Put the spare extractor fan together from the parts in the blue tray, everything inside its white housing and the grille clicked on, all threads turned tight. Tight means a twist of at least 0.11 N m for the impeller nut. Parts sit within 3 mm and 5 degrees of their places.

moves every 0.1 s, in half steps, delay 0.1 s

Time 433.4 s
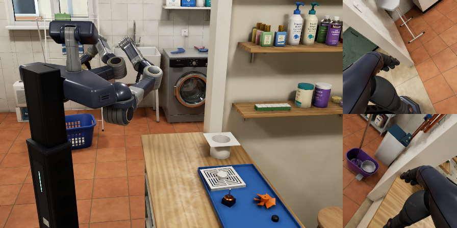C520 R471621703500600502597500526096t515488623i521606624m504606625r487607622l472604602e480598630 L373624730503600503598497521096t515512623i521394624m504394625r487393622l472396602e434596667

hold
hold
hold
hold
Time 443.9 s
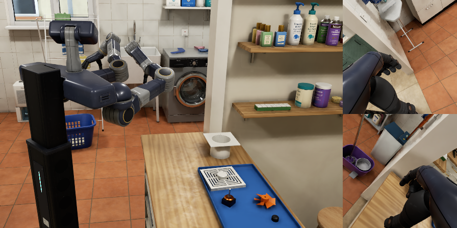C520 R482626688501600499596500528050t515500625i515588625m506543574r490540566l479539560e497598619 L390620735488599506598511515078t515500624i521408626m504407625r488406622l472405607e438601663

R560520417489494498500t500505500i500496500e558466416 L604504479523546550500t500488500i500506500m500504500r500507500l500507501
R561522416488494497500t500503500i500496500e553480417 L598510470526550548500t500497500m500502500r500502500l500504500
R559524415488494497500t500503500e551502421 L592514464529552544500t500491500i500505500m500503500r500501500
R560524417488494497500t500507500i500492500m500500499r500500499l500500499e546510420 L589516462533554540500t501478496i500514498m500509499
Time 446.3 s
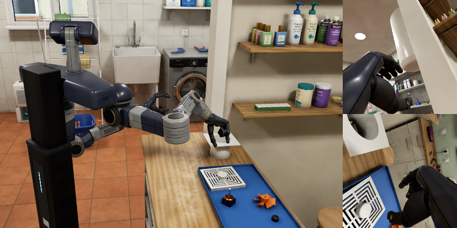C520 R561658583526587459584500554035t515512625i515582626m506543575r490540566l479539560e506611513 L500649683594517529490596474054t515487624i521419625m504419625r488418622l473416609e382691633

R538516444493496496500 L547522464503538514500e513488568
R545520436493494493500 L554526456507542519500e521480578
R550524430493494493500 L561534449509544523500e528472589
R554526423493494493500 L565542447513544527500
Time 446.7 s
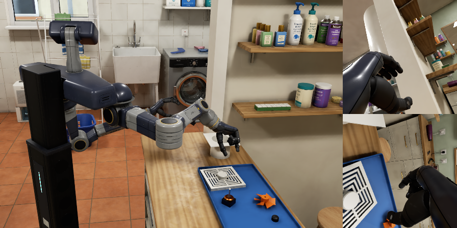C520 R570662571531584455582500557035t515512625i515582626m506543575r490540566l479539560e500613507 L511655673596528502472595483054t515487624i521419625m504419625r488418622l473416609e385688648

R556528420493494493500 L564546444518542528500
R557530418493494493500e479512482 L556548446519536526500
R556530420493494493500 L543546447518528524500
R554530423493494493500 L526542455514518516500
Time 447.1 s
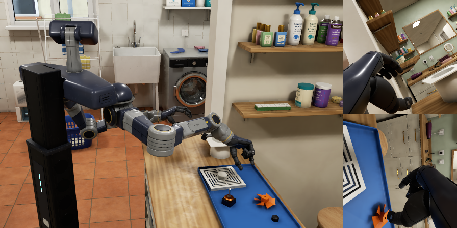C520 R584669553537580452579500561035t515512625i515582626m506543575r490540566l479539560e494616502 L525667661585549479451587506054t515487624i521419625m504419625r488418622l473416609e394679666

R547530430494496494500 L511534469509508508500
R539530442496496495500 L502516482
R528526461496498495500e505508503 L498502496502500501500
R511520483e507508504 Le503498499
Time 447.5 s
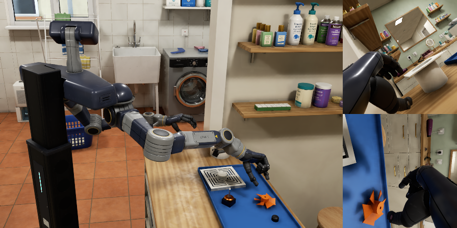C520 R595677537541576450577500564035t515512625i515582626m506543575r490540566l479539560e492620501 L529675653579557477445582516054t515487624i521419625m504419625r488418622l473416609e399676669

R501510498e502512504
R497504501 Le503496495
hold
L498498499
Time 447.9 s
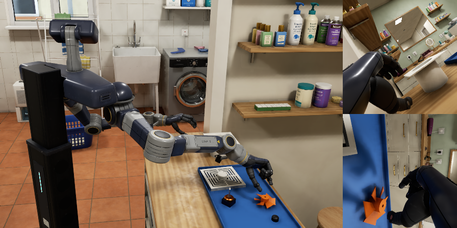C520 R597680535542575449577500564035t515512625i515582626m506543575r490540566l479539560e493622501 L529675654578558477445582516054t515487624i521419625m504419625r488418622l473416609e399675668

hold
hold
hold
R494496501 L494496498
hold
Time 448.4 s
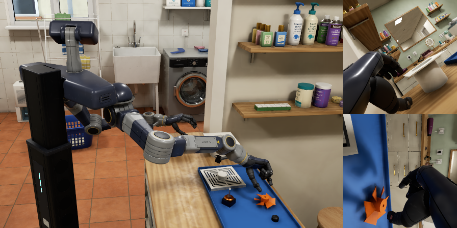C520 R597680535542575449577500564035t515512625i515582626m506543575r490540566l479539560e493622501 L529675654578558477445582516054t515487624i521419625m504419625r488418622l473416609e399676668

hold
hold
hold
Re497522501
R497496501500498500500e492552502
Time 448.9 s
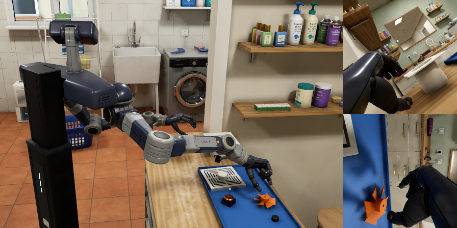C520 R597680535542575449577500564035t515512625i515582626m506543575r490540566l479539560e492622501 L529675653578558477445582516054t515487624i521419625m504419625r488418622l473416609e398676669

Re487572506
R497498498500500500500e489580514
Re490578520
Re493574526
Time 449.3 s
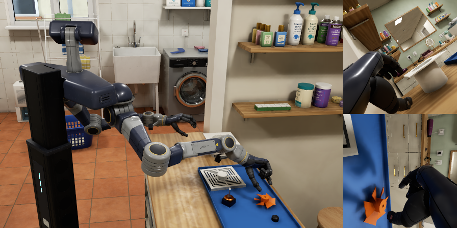C520 R597679535543575450576500564035t515512625i515582626m506543575r490540566l479539560e490636502 L529675653578558477445582516054t515487624i521419625m504419625r488418622l473416609e398676669

Re494570532
Re496566536
Re497564541
Re500554540
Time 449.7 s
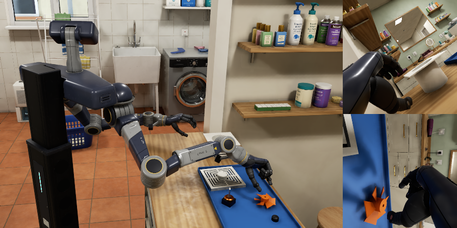C520 R597680535543575450577500564035t515512625i515582626m506543575r490540566l479539560e488652509 L529675653578558477445582516054t515487624i521419625m504419625r488418622l473416609e398676669

hold
hold
hold
hold
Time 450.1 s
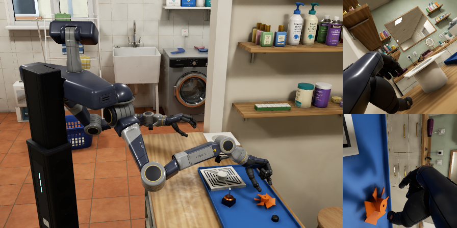C520 R597680535542575449577500564035t515512625i515582626m506543575r490540566l479539560e487659514 L529675653578558477445582516054t515487624i521419625m504419625r488418622l473416609e398676669

R496502483500502500500
R498506470500504500500
R497508475500504500500
R496508483
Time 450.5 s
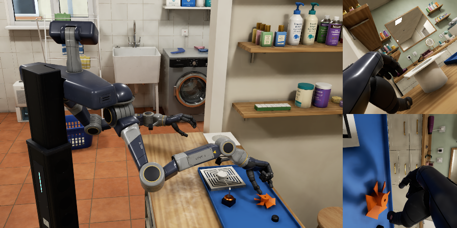C520 R597681531542575449577500563035t515512625i515582626m506543575r490540566l479539560e486659513 L529675654578558477445582516054t515487624i521419625m504419625r488418622l473416609e398676669

hold
R497500498
hold
R497498501
R497500501t500504500i500496500
R497510501t500505500i500495500
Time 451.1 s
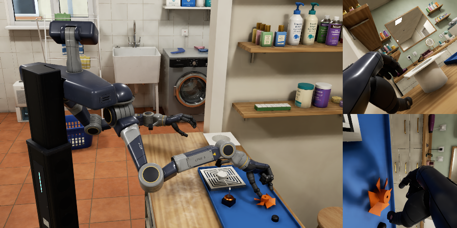C520 R597682529541575448578500563035t515512625i515582626m506543575r490540566l479539560e485660513 L529675654578558477445582516054t515487624i521419625m504419625r488418622l473416609e398676669

R497520501
R497524501t500504500i500495500
R497520501t500504500i500494500
R497514501t500504500i500494500
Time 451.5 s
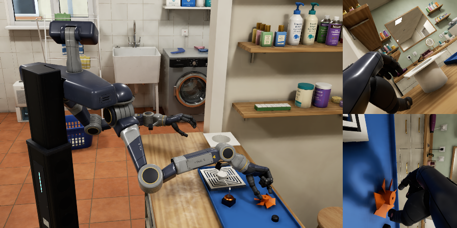C520 R597686530541575448578500563028t515517625i515577626m506543575r490540566l479539560e485662514 L529675653578558477445582516054t515487624i521419625m504419625r488418622l473416609e398676669

R497510501t500504500i500494500
R497504501t500504500i500494500
R497500501t500505500i500494500
Rt500505500i500494500
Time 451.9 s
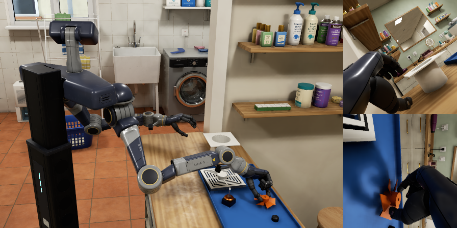C520 R597689530541575448578500563021t516521625i515571626m506543575r490540566l479539560e484663515 L529675653578558477445582516054t515487624i521419625m504419625r488418622l473416609e398676669

R498498499t499505500i500494500
Rt499505500i500493500
Rt500504499i500495499m500500499
Rt501509498i501490497m500500497r500500498l500500498
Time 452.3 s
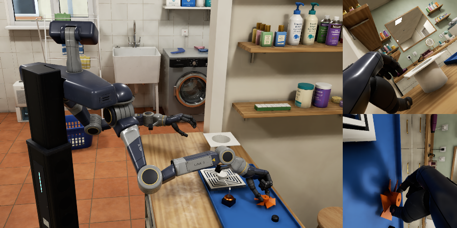C520 R597689530541575448578500563014t515525625i515565626m506543575r490540566l479539560e484663515 L529675654578558477445582516054t515487624i521419625m504419625r488418622l473416609e398676669

Rt502515496i503485495r500500497l500500497
R496494500t501516496m500500497
R491478499t501518495i502484495m500500497r500500497l501500497
R486458500m500500497r500500497
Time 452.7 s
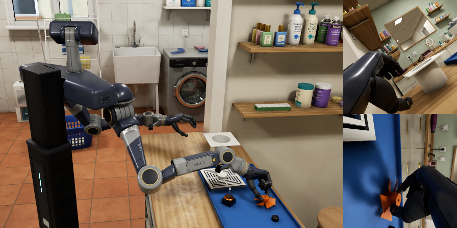C520 R597689530541575448578500563013t515526625i516563626m506544572r490540564l479539558e484663515 L529675653578558477445582516054t515487624i521419625m504419625r488418622l473416609e398676669

R472444499t502516496m500500497l501501497e494506501
R458438499500498500500m500500497r500500497e487522513
R445436500500496500500e482532521
R433434500500496500500t501516496m500500497r500501497l500500498e482538529
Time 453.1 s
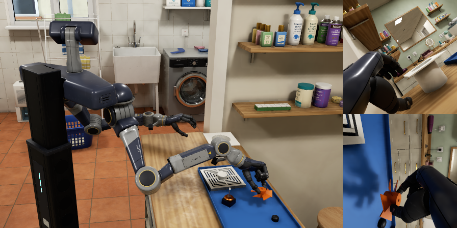C520 R591678530542575449577500563012t516526625i515563626m506544568r490540561l480540554e482664515 L529675653578558477445582516054t515487624i521419625m504419625r488418622l473416609e398676669

R423440498500496500500e483540534
R418448498499494502500i503484495m500500497e483538537
R418460498499494502500m500500497r499501498l500501499e482534539
R421474497501496503500e480534539
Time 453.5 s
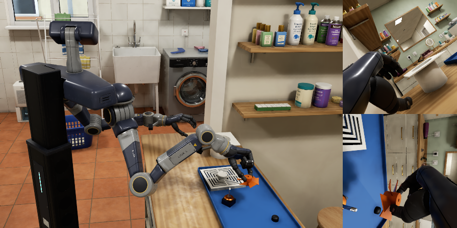C520 R575665529544575450575500566013t516526625i515563626m506544565r491541558l479540552e477673522 L529675653578558477445582516054t515487624i521419625m504419625r488418622l473416609e398676669

R437500498502496501500e478534543
R457522501m500501499r500502499l500501499e474534545
R476526501e481526538
R490520501499500502500e491514525
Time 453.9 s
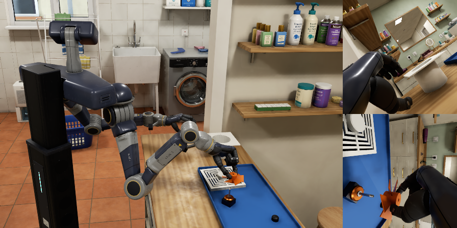C520 R562664529546575452573499569013t516526625i516563626m506544563r490542556l479541551e472681532 L529675653578558477445582516054t515487624i521419625m504419625r488418622l473416609e398676669

R496514500e498508518
R498508499e500506514
hold
hold
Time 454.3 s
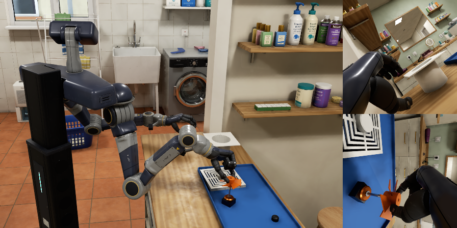C520 R561668529545575452573500569013t516526625i516564626m506545562r490543556l478542551e470684537 L529675653578558477445582516054t515487624i521419625m504419625r488418622l473416609e398676669

hold
R496502500499500497500
R496506500e492510521
R497510501499500497500e494510525
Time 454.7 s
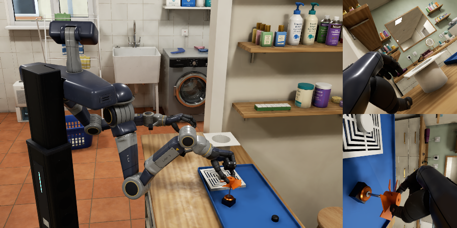C520 R561669529546575452573500569013t516526625i516564626m506545562r490543556l478542551e470684537 L529675653578558477445582516054t515487624i521419625m504419625r488418622l473416609e398676669

R497512501e493510522
R497512501e494508517
R497506501e497504512
R497502498e500502507
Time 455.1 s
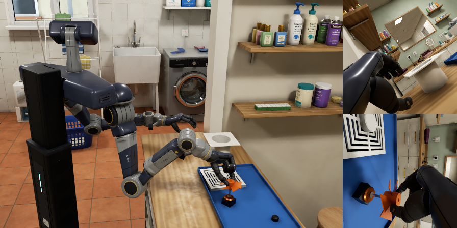C520 R561671530547574452572499569013t516526625i516564626m506545562r490543556l478542551e468686542 L529675654578558477445582516054t515487624i521419625m504419625r488418622l473416609e398676669

hold
R497498501
hold
R497500501
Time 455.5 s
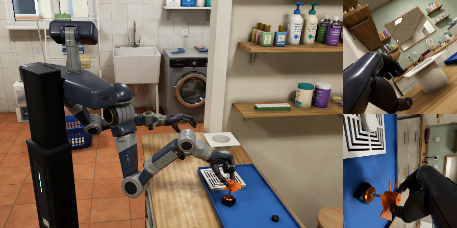C520 R561672529547574452573499569013t516526625i516564626m506545562r490543556l478542551e468686543 L529675653578558477445582516054t515487624i521419625m504419625r488418622l473416609e398676669

R497506501
R497514501
R497520501e490510527
R497526501
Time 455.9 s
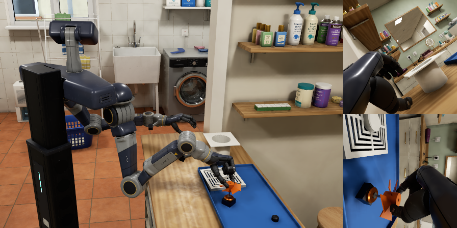C520 R561674529547574452573499569013t516526625i516564626m506545562r490543556l478542551e467687544 L529675653578558477445582516054t515487624i521419625m504419625r488418622l473416609e398676669

R497526501498500499500
R497522498
R497516498
R498508499
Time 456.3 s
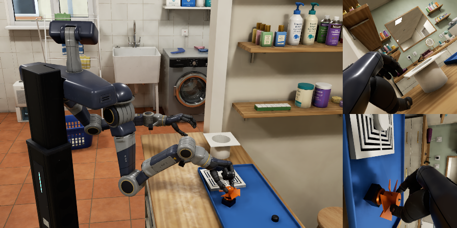C520 R561679529547574451573500569013t515526625i516564626m506545562r490543556l478542551e464689549 L529675654578558477445582516054t515487624i521419625m504419625r488418622l473416609e398676669

R497502501
hold
Rt503516496
hold
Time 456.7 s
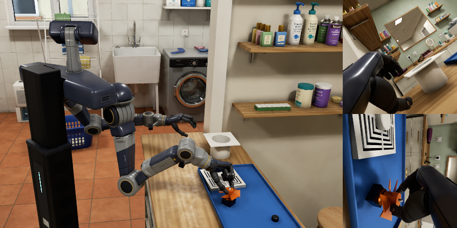C520 R561680529547574451573500569013t515526625i516564626m506545562r490543556l478542551e463689550 L529675653578558477445582516054t515487624i521419625m504419625r488418622l473416609e398676669

Rt502512497i501488496
Rt500504499i500496499
Rt499499500i500501500
R498496499t499498500i500502500
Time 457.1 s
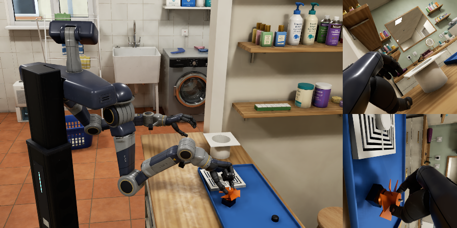C520 R561680529547574451573500569014t516526625i515564626m506545562r490543556l478542551e463689550 L529675653578558477445582516054t515487624i521419625m504419625r488418622l473416609e398676669

R498494499t500497500i500503500
R497490501t500496500i500504500
R497482501t500492500i500510500m500499505r500498504l500499504
R496472500t500496500i500508500m500499506r500499504l500499503
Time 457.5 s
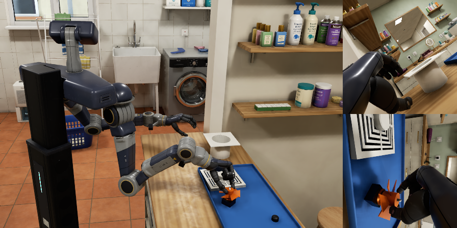C520 R561680529547574451573500569019t515523625i515567626m506545562r490543556l478542551e464689549 L529675653578558477445582516054t515487624i521419625m504419625r488418622l473416609e398676669

R496462500m500501507r500498507l501498506
R498454499t500501500i500501500m500500506l500499503
R498452499m500500505r500500504l500500503
R497468501m500499504r500500502l500500502
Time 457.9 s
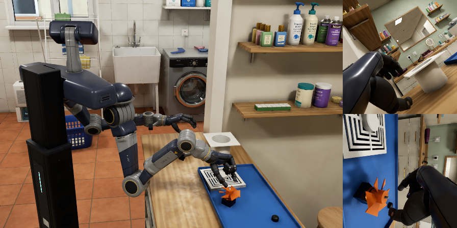C520 R561672529547574451573500569026t515518625i515575626m506545570r490541563l479540556e468687546 L529675653578558477445582516054t515487624i521419625m504419625r488418622l473416609e398676669

Rr500500502
hold
Rr500500502l500500501
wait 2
R497498498
R498498496
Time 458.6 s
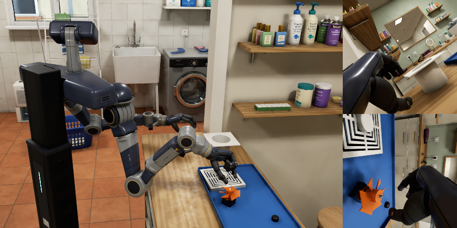C520 R561668529547574451573500569025t515519625i515575626m506544574r490541566l478540559e471686544 L529675653578558477445582516054t515487624i521419625m504419625r488418622l473416609e398676669

Rl501499501
hold
R497498501
hold
Rt500499500i500501500m500500501
Rt500493501i501509501m499501512
Rt500482501i504519501m498513534
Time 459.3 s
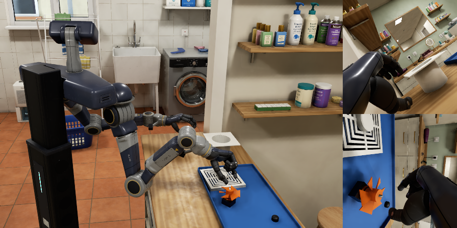C520 R561668529547574451573500569025t515519625i515575626m506544574r490541567l479539560e471686544 L529675653578558477445582516054t515487624i521419625m504419625r488418622l473416609e398676669

Rt500474499i507526498m498542547
Rt500476497i506521497m500555539
Ri505513497m502549518
Rm502527502
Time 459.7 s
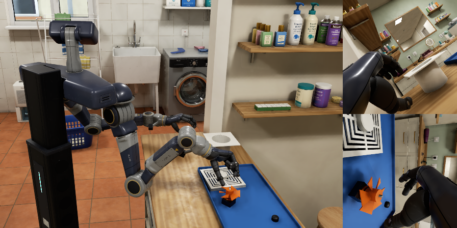C520 R561668529547574451573500569079t515495625i521600625m504578623r490541567l479539560e471686544 L529675653578558477445582516054t515487624i521419625m504419625r488418622l473416609e398676669

Rm501512499
Rt500499500
hold
hold
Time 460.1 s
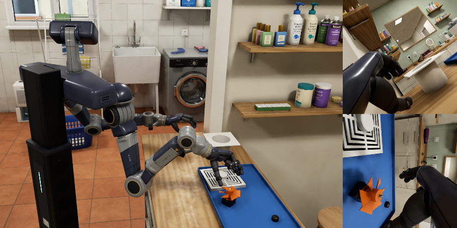C520 R561668529547574451573500569096t515488623i524606624m506606625r490541567l479539560e471686544 L529675653578558477445582516054t515487624i521419625m504419625r488418622l473416609e398676669

hold
R524500485510508506500t500506501i500496501m500497500
R550504470517516514500t500516501i500485501m500489500
R559506464520520517500t500516501i500484501m500488500
R556506465523522517500t500513500i500487500m500488500
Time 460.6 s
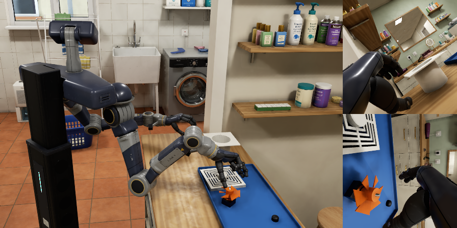C520 R567669526540579454577499564093t515494624i524600625m506603625r490541567l479539560e477682540 L529675654578558477445582516054t515487624i521419625m504419625r488418622l473416609e398676669

R553504465524522515500t500513500i500488500m500488500
R550504466524522515500t500508500i500489500m500488500
R552506467526522514500t500508500i500494500m500488500e548454476
R553510465527522513500i500496500m500495500
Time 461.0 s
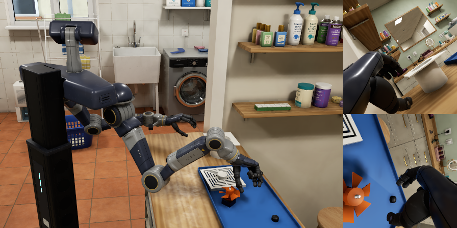C520 R579671518521591464587500550058t515511624i524582625m506587625r490541567l479539560e490673535 L529675653578558477445582516054t515487624i521419625m504419625r488418622l473416609e398676669

R551512464526522512500t500499500i500499500
R551514464525522509500t500503500i500497500m500499500r500500499l500500499
R553518462526524507500t500501500i500499500m500497500
R551522464526522507500t500505500i500498500
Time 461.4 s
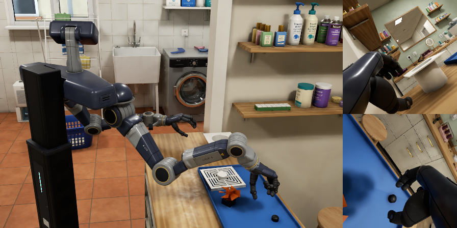C520 R590675511507598482594500535052t515514624i524579625m506581625r490541566l479539560e501661531 L529675653578558477445582516054t515487624i521419625m504419625r488418622l473416609e398676669

R543532470523518505500t499500500i500501500
R532538476518514502500t500499500l500500501
R517532485509508501500i500501500
R503518495
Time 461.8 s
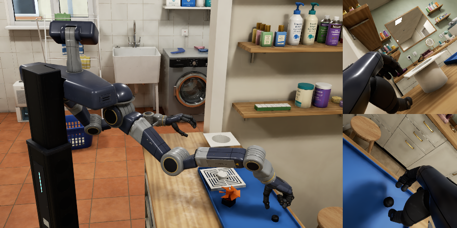C520 R600682505500600499598501521047t515516624i524578625m506578625r490541566l479539559e508650529 L529675653578558477445582516054t515487624i521419625m504419625r488418622l473416609e398676669

R497508501
R497500501499500497500
hold
hold
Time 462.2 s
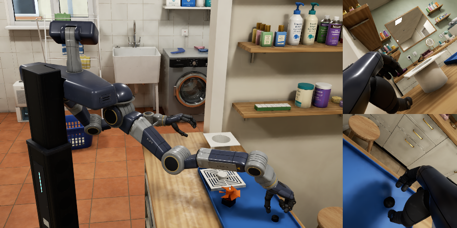C520 R601685505500600500598500520049t515515624i524579625m506578625r490541566l479539560e508649529 L529675654578558477445582516054t515487624i521419625m504419625r488418622l473416609e398676669

R496514500t500504500i500496500m500496500
R496528500t500505500i500495500m500495500
R497530501t500505500i500495500m500495500
R497526501t500504500i500495500m500495500
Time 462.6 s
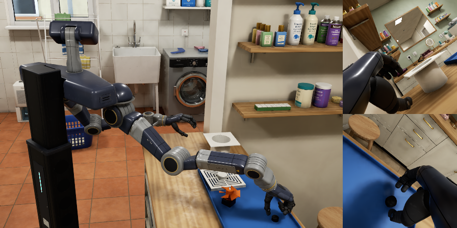C520 R601688504500600500598500520043t515517624i524576625m506575625r490541566l479539560e508650529 L529675653578558477445582516054t515487624i521419625m504419625r488418622l473416609e398676669

R497520501t500504500i500495500m500495500
R497512501t500504500i500495500m500495500
R497504501t500504500i500495500m500495500
Rt500504500i500495500m500495500
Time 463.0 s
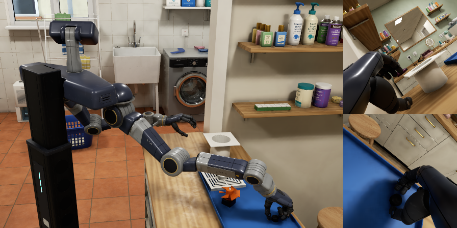C520 R601693504500600500598500520032t515522624i524570625m506569625r490541566l479539560e507652530 L529675653578558477445582516054t515487624i521419625m504419625r488418622l473416609e398676669

Rt500504500i500495500m500495500
R497500501t500505500i500495500m500495500
Rt500505500i500495500m500495500
Rt500506500i500495500m500495500
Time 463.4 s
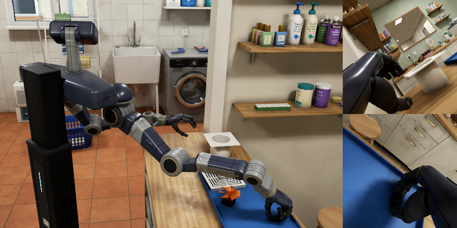C520 R601693504500600500598500520024t515525625i524564625m506564626r490541566l479539560e507652530 L529675653578558477445582516054t515487624i521419625m504419625r488418622l473416609e398676669

Rt500502500i500495500m500499500
Ri500495500
R497498501t500508498i499498499m500496498l500500499
R491480504500496500500t501516496i499496498m500493497r500500498l500501498
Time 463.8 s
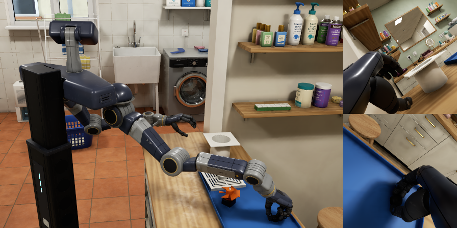C520 R601693504500600500598500520020t515525625i524559626m506561626r490541566l479539560e507652530 L529675653578558477445582516054t515487624i521419625m504419625r488418622l473416609e398676669

R481458507500488500500t502521494i498494497m500490496r500500497l501500497
R468444517500468500500t501516496i499494498m500492497l501501497
R453444525500446500500i499493498m500491497r500500497
R448450529501434498500t501517495m499490496r500500497l501500498
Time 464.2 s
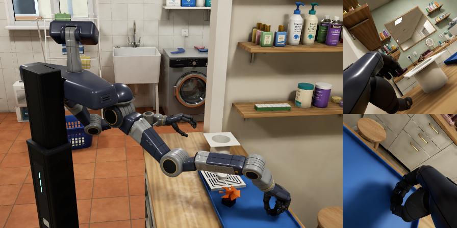C520 R598686507500600500595500532017t515528625i523559625m506561626r490541563l479539557e507652529 L529675653578558477445582516054t515487624i521419625m504419625r488418622l473416609e398676669

R446458529502430501500t501519494i498492497m499489495l500500498
R447466530502428501500t501520494i498491497r500500497l500500498
R447470530500428500500l500500498
R446472529500428500500r500501497l500501498
